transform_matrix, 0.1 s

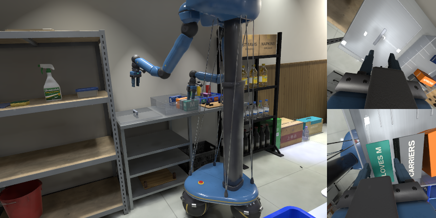R 338 -78 909, 7 16 -98, 93 -37 0, 66. L 642 299 1076, 17 2 -99, 14 -99 0, 42. Base. Camera -793 1299 1234, 72 -66 -22, -68 -72 -7
right matrix: 0.366 0.928 0.066 0.338 0.914 -0.372 0.159 -0.078 0.173 0.002 -0.985 0.909; gripper: 0.066
left matrix: 0.975 0.145 0.167 0.642 0.143 -0.989 0.023 0.299 0.169 0.002 -0.986 1.076; gripper: 0.042
base: 0.000 0.000 0.000

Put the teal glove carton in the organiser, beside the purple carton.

right matrix: 0.366 0.928 0.067 0.341 0.915 -0.372 0.159 -0.079 0.173 0.003 -0.985 0.904
left matrix: 0.975 0.145 0.168 0.642 0.143 -0.989 0.023 0.299 0.170 0.001 -0.985 1.076
